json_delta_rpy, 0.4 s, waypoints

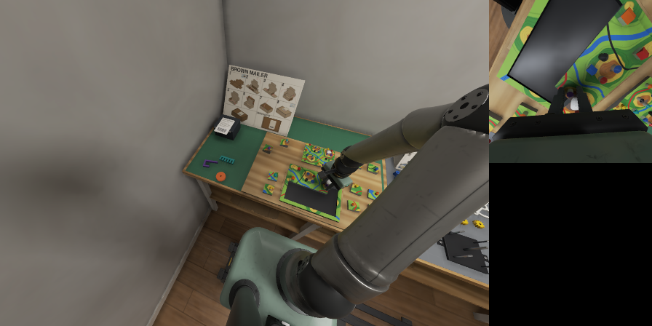R 431 -52 49, 0 -1 -100, 71 70 0, 23. Base. Camera -2 176 725, 51 20 -84, 37 -93 0

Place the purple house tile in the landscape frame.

{"arm": {"position": {"x": 0.1, "y": 0.0, "z": 8.7}, "rotation": {"roll": 0.1, "pitch": 0.0, "yaw": -0.1}}, "base": {"forward": 0.0, "left": 0.1, "turn_left": 0.0}}
